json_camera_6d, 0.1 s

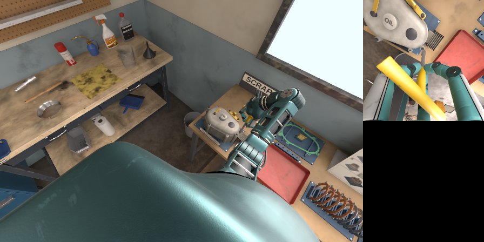R 331 4 741, 0 52 86, 73 58 -35, 7, tips 0 -14 150, 8 5 149, -10 6 149. Base. Camera 900, 0 -52 -86
{"arm": {"position": [0.331, 0.004, 0.741], "rotation": [0.681, -0.626, 0.381, 0.733, 0.585, -0.348], "gripper": 0.007, "thumb": [0.000, -0.014, 0.150], "index": [0.008, 0.005, 0.149], "middle": [-0.010, 0.006, 0.149]}, "base": [0.000, 0.000, 0.000]}

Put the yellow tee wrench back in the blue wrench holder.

{"arm": {"position": [0.345, 0.007, 0.739], "rotation": [0.791, -0.522, 0.318, 0.611, 0.679, -0.406], "gripper": 0.025, "thumb": [0.000, 0.013, 0.131], "index": [-0.021, -0.012, 0.123], "middle": [0.021, -0.014, 0.121]}, "base": [0.000, 0.000, 0.000]}
